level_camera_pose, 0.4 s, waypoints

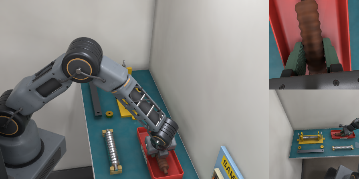R 137 871 804, 2 91 42, 97 -12 23, 32. Camera 898, 4 60 80, 100 -6 0
R534718451502591542597488523032

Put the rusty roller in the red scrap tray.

R534718451502591542597488523047
